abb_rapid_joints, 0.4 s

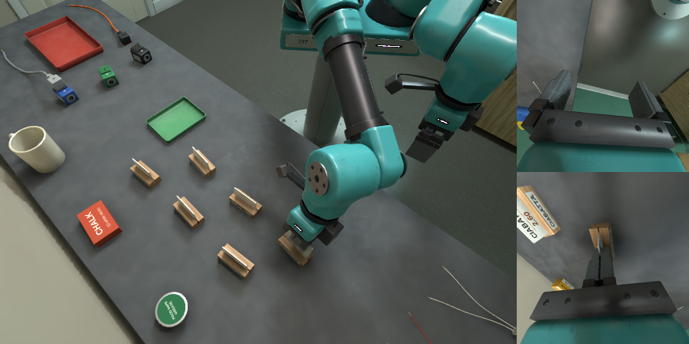R joints -9 72 46 -37 60 -21, 876 -169 854, 19 -17 -97, -71 66 -26, 1. L joints -21 48 87 -23 55 96, 683 61 953, 0 -1 -100, -87 49 0, 94. Camera 1085 -234 1412, -53 -5 -84, -9 100 0
T_ROB_R: MoveAbsJ [-9.4,72.2,46.4,-36.8,60.2,-21.2], vmax, fine, tool0;
T_ROB_R: g_MoveTo 0.7;
T_ROB_L: MoveAbsJ [-20.9,47.7,86.9,-22.7,54.9,96.0], vmax, fine, tool0;
T_ROB_L: g_MoveTo 94.0;

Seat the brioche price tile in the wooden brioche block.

T_ROB_R: MoveAbsJ [-8.6,77.9,30.8,-27.7,71.2,-30.4], vmax, fine, tool0;
T_ROB_R: g_MoveTo 12.7;
